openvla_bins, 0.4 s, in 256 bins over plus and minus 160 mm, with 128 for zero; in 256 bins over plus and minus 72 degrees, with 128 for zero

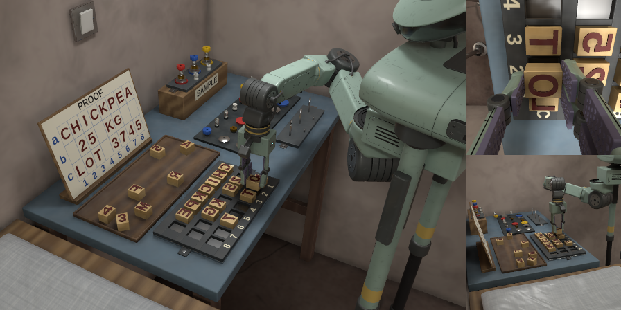R 58 59 1286, -2 82 58, -89 -28 37, 35. Base. Camera 852, 2 -82 -58

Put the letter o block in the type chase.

128 133 131 128 128 128 61 128 128 128
